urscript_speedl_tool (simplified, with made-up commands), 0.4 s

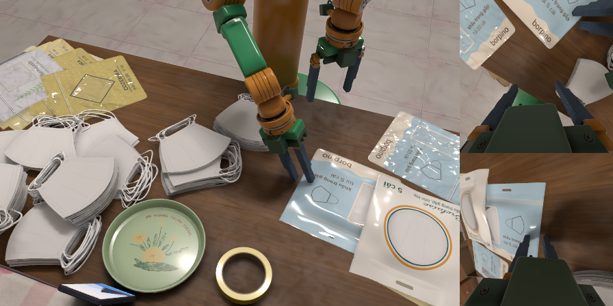R 150 733 531, 40 89 -22, -78 46 43, 27. L 217 652 701, 0 100 0, -94 0 -34, 80. Camera 755, 0 78 63, 100 0 0

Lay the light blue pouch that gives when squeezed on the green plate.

right: speedl(in_tool([-0.001, -0.001, -0.007, 0.48, -0.01, -0.01]), a=5)
right: rq_move(183)
left: speedl(in_tool([0.000, -0.001, 0.000, 0.00, 0.00, 0.00]), a=5)
left: rq_move(0)
